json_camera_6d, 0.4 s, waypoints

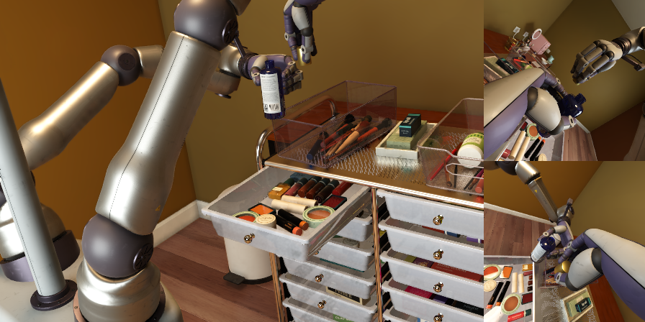R 125 -222 1168, 13 91 38, -29 -34 90, 20, tips 17 32 137, 24 67 138, 5 68 138, -13 62 134. L 68 -179 1243, -12 50 -86, -98 9 19, 40, tips 17 -21 137, 25 -78 138, 6 -78 138, -14 -76 134. Camera 550, -14 -91 -39
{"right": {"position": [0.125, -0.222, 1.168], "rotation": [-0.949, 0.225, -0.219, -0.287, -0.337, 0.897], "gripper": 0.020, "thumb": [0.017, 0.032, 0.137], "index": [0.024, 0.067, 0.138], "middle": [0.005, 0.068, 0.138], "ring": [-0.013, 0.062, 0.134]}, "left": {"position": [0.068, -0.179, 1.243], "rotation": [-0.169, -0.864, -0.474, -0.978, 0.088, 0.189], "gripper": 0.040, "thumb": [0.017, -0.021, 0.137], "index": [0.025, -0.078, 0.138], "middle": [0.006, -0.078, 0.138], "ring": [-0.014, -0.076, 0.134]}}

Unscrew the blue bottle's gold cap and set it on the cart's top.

{"right": {"position": [0.197, -0.170, 1.184], "rotation": [-0.988, 0.094, 0.125, 0.077, -0.402, 0.912], "gripper": 0.005, "thumb": [0.019, 0.048, 0.132], "index": [0.023, 0.058, 0.135], "middle": [0.005, 0.062, 0.136], "ring": [-0.013, 0.062, 0.134]}, "left": {"position": [0.066, -0.180, 1.243], "rotation": [-0.160, -0.863, -0.479, -0.982, 0.189, -0.013], "gripper": 0.026, "thumb": [0.021, -0.076, 0.112], "index": [0.023, -0.047, 0.127], "middle": [0.005, -0.057, 0.128], "ring": [-0.014, -0.068, 0.132]}}
